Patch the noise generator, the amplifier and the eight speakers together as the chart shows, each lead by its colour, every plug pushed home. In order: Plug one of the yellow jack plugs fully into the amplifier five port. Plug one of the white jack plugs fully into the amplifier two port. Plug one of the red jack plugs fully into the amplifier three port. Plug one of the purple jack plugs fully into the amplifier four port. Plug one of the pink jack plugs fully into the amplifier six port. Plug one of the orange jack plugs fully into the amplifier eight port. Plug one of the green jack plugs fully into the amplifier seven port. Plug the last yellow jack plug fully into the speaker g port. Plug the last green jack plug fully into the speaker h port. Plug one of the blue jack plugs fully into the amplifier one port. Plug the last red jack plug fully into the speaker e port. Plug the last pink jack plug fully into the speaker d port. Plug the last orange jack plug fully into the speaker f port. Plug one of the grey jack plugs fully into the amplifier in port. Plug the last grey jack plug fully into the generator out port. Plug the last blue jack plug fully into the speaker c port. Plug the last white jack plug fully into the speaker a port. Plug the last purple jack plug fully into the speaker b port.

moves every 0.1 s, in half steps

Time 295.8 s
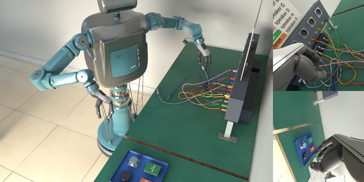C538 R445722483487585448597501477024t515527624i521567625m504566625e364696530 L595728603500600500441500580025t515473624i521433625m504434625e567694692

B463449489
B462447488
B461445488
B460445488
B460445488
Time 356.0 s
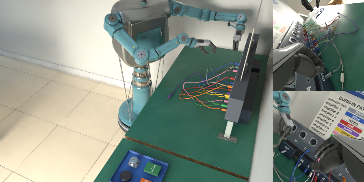C538 R612716620552585511584451478024t515527624i521567625m504566625e500706597 L670737664504600494537504593000t515459623i522449625m504451624e623696728

hold
hold
hold
hold
L497506501500490500500
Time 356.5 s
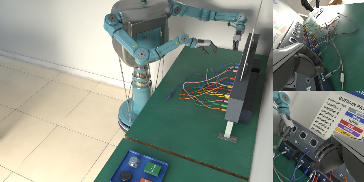C538 R613716620552584512584451478024t515527624i521567625m504566625e500705597 L670737664504600494537504593000t515459623i522449625m504451624e623696728

L497514503499478502500t500503500i500497501m500495501
L494526504499466502500t500511501i500489501m500488501
L492534504499454502500t500514501i500484501m500484501
L492538504499446504500i499487499
L495538502499442504500i499494499
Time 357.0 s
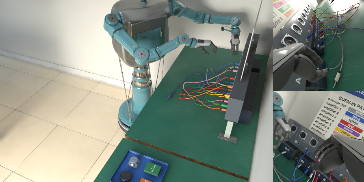C538 R613716620552584512584451478024t515527624i521567625m504566625e500705597 L669745664504600494499506600022t515472624i521434626m504435625e616704734

L497538501499446504500
L500534500497450503500
L502532501497454503500
L502530501497458501500
L503530499497460501500
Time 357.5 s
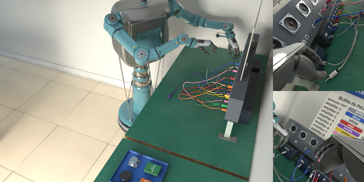C538 R613716620552584512584451478024t515527624i521567625m504566625e500705597 L669753665504600494457507590024t515473624i521434625m504434626e607711738

L505528498497460501500
L506528496497458503500
L508528496497460501500
L506524496497466501500
L505518498497474501500
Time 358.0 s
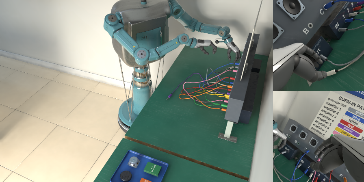C538 R613716620552584512584451478024t515527624i521567625m504566625e500705597 L671760664504600493430508570024t515473624i521434625m504434626e602718736

L503510499500484500500
hold
hold
L500500500
hold
L501512498
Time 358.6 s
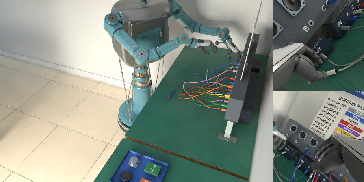C538 R613716620552584512584451478024t515527624i521567625m504566625e500705597 L671761664505600493426508567024t515473624i521434625m504434626e601720735

L503532497500502500500
L505544498
L503546497500502500500
L503540499500502500500
L501532498
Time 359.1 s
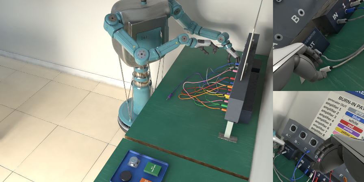C538 R613716620552584512584451478024t515527624i521567625m504566625e500705597 L672772663504600494427508568024t515473624i521434625m504434626e600722732

L499522502
L493516506502500501500
L488510510503500503500
L484504513503500503500
L484504513504500501500
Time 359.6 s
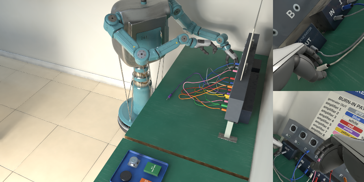C538 R613716620552584512584451478024t515527624i521567625m504566625e500705597 L669775665503600495427506569024t515472624i521434625m504434626e599723733

L484504509507500498500
L485504507508500495500
L485504505509500493500t501502500
L488504504
L493504502503500497500
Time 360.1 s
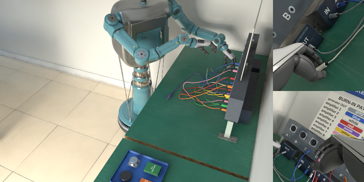C538 R613716620552584512584451478024t515527624i521567625m504566625e500705597 L666775667507600501428504569022t515471624i521434625m504434626e596724735

R500500500 L497504501t501504501
hold
hold
L496504499t501505501
L495504496
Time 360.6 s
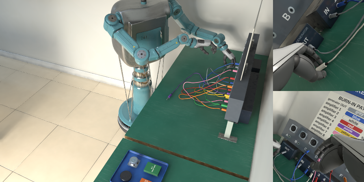C538 R613716620552584512584451478024t515527624i521567625m504566625e500705597 L666775667508600501428505569023t515471624i521434625m504434626e595724735

L495504496
Lt501505501
hold
hold
Lt501504501
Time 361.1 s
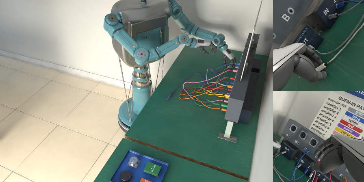C538 R613716620552584512584451478024t515527624i521567625m504566625e500705597 L665775666508600501428505569025t515473624i521434625m504434626e595724735

Lt501501501i500501500m500503500
Lt501496500i500504500m500506499
Lt501495500
Lt501495500i500504500m500506500
Lt501495500i500504500m500499500
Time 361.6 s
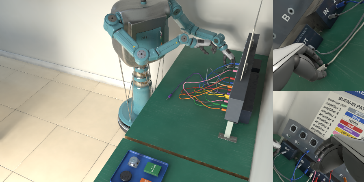C538 R613715620552584512584451478024t515527624i521567625m504566625e500705597 L665775666508600502428504569017t515471625i521439625m504440625e595724735

Lt501494500i500504500m500498500
Lt500493500i500504500m500498500
Lt500493499i500505500
Lt501492499i500505500
Lt501494498i500502499
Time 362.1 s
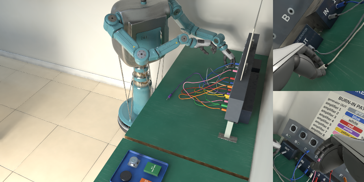C538 R613715620552584512584451478024t515527624i521567625m504566625e500705597 L665775666508600502428504569012t514467625i521442626m504438625e595724735

Lt502488496i500506497m500503498
Lt502482494i499510495m500505498
Lt503480493i499513495m500506498
L500488500
L500466500
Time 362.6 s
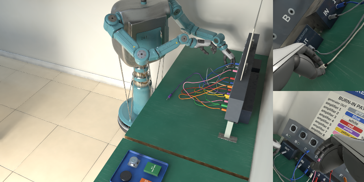C538 R613716620552584512584451478024t515527624i521567625m504566625e500705597 L665773666507600502428504569009t515464624i521442625m504440625e595724735

L503442499t502482494
L503432499
L500452500
L500480500
hold
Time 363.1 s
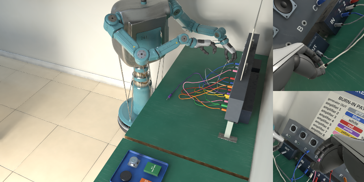C538 R613716620552584512584451478024t515527624i521567625m504566625e500705597 L665762666508600501428505569009t514464624i521442625m504439625e598721737

hold
hold
L499492502500510500500
L497482501500520500500
L497472503500534500500
L494464504500546500500
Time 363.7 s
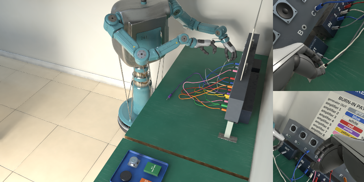C538 R613716620552584512584451478024t515527624i521567625m504566625e500705597 L665759666508600500438505578009t514464624i521442625m504439625e600717740

L493456506500554500500
L492452505500558500500
L492450505500558500500
L492450505500560500500
L493452506499560502500
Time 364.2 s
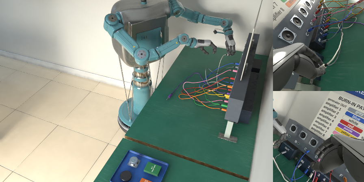C538 R613716620552584512584451478024t515527624i521567625m504566625e500705597 L663747668508600497484504599009t514464624i521442625m504439625e608705744

L494452504499560502500t503483494i499514494m501505498
L494452504500558500500
L497456501500558500500
L514474492500550500500
L534490483500538500500
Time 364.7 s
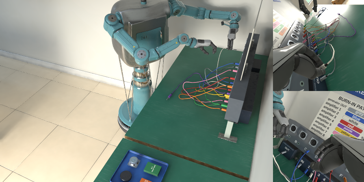C538 R613715620552584512584451478024t515527624i521567625m504566625e500705597 L663736668505600493535505594009t515464624i521442625m504440625e618695737

L544506478502520501500
L543512482501508498500
L527510491
L510504497500500500500
hold
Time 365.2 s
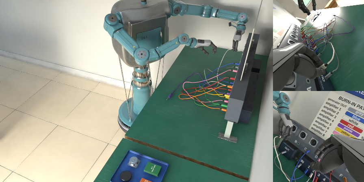C538 R613716620552584512584451478024t515527624i521567625m504566625e500705597 L671737664504600493544505590009t515464624i521442625m504440625e625689729

hold
L503500499500496500500
L505500498502492501500
L506500496501488503500
L506500496501488503500
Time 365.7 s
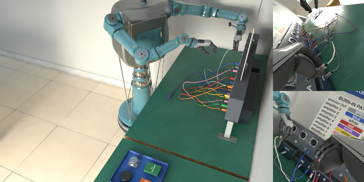C538 R613716620552584512584451478024t515527624i521567625m504566625e500705597 L671737664503600494539504592009t515464624i521442625m504440625e625689729

L510500495
L513500494500496500500
L515500493
L514500492
L510500495
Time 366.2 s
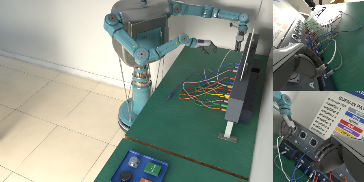C538 R613716620552584512584451478024t515527624i521567625m504566625e500705597 L675737662503600494535505593008t515464624i521442625m504440625e627689726

hold
hold
hold
L507500498t501480493i499516494m500505498
L513500494t502480492i499516493
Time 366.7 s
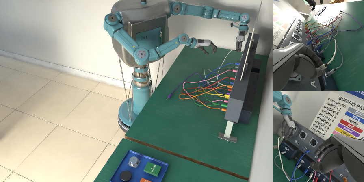C538 R613715620552584512584451478024t515527624i521567625m504566625e500705597 L676737662503600494535505593008t514464624i520442625m504440625e627689724

L514500490508500496500m500506497
L510500491514500490500
L507498492523500485500
L505500491530500481500
L501502492532500482500
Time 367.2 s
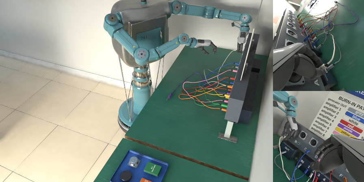C538 R613716620552584512584451478024t515527624i521567625m504566625e500705597 L677737660513598512535484592008t515464624i520442625m504441624e629688721

L500500494530500483500
L501500496519500490500
hold
hold
L500500500t501484495i500512496m500503499
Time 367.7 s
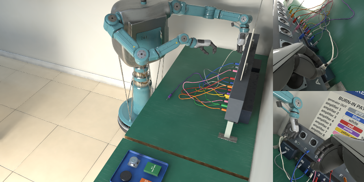C538 R613715620552584512584451478024t515527624i521567625m504566625e500705597 L678737660519595523534472590008t515464624i520442625m504441624e629687718

Lt500495499i500504499m500501500
Lt500501500i500499500m500499500
L499500502498500499500t500501500m500499500
L496502505491502495500t500502500i500498500m500498500
L491502512487506489500t500502500i500498500m500498500e493456553
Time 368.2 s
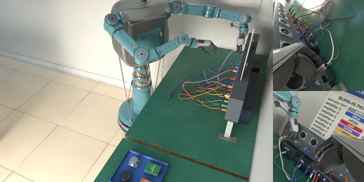C538 R613716620552584512584451478024t515527624i521567625m504566625e500705597 L677738660522596519534474590013t514467625i520440626m504438625e629686721

L489500517485508488500t500502500i500498500m500497500e496414556
L485500505485508490500i500498499
Re498500499 L482502491485510490500m500499499e501386509
L484502496485508490500m500500499
L487500512480506486500t501502499m500502500
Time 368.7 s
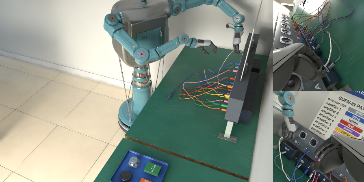C538 R613716620552584512584451478024t515527624i521567625m504566625e500705597 L674738661533594504539483591019t514470625i520437625m504436624e628661728

L484502520475508482500m500503500
L482504519471508481500
L481506516471508481500m500500501
L482508515475506482500t500500501i501500501
L485508512480504486500e478520543
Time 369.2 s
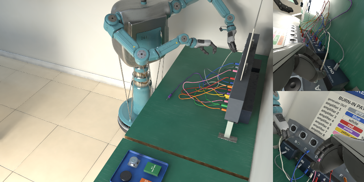C538 R613716620552584512584451478024t515527624i521567625m504566625e500705597 L670738664547586481542497591019t515471624i520437625m504437625e622654738

L489506507t500499500m500499500e488522526
L496502500496502499500e497510507
Le500502500
hold
hold
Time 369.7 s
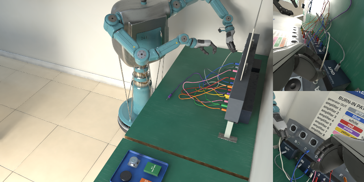C538 R613716620552584512584451478024t515527624i521567625m504566625e500706597 L669739664549584476543500590018t515470624i521437626m504437625e621657741

Lt500496500i500506500m500504500
hold
Li500506499m500504500
Lt500496500i500507499m500505500
Li500506500
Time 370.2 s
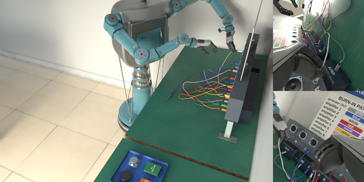C538 R613716620552584512584451478024t515527624i521567625m504566625e500706597 L669739664549584476543500590007t515465624i521445625m504442625e621657741

Lt500496500m500505500
Lt500496500i500506499m500505500
Lt500495500i500507498m500505500
Lt500495500m500505500
Lm500505500
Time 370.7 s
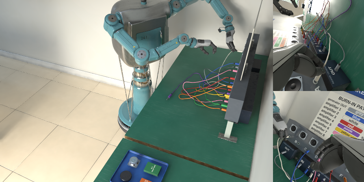C538 R613715620552584512584451478024t515527624i521567625m504566625e500706597 L669739664549584476543500590000t516463625i521447626m504449626e621657741

Lt500491497i499507498m501503499
Lt500490497i499508497m501503498
L507502498
L515500493i499508497
L526500488t500490497m500503499
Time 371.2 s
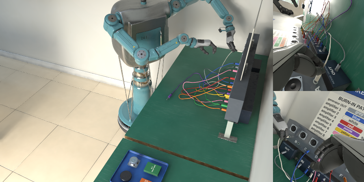C538 R612715620552584512584451478024t515527624i521567625m504566625e500706597 L670738664548584476544500590000t516462625i521447626m504450625e621657741

L533500487
L537500486
L543500486
L543500486
hold
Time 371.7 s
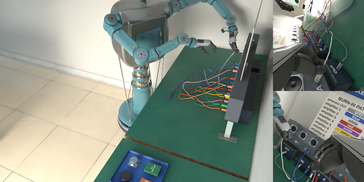C538 R612715620553584512584451478024t515527624i521567625m504566625e500706597 L673739661547585476544500590000t518461625i521447626m505453623e623660738

L529500496
hold
hold
L516500497499498497500t498493498i499507498m500498502
L503500499500500500500t497501499i500499499m499491502e495502509
L501502498t497509500i500490500m499484502e498508506
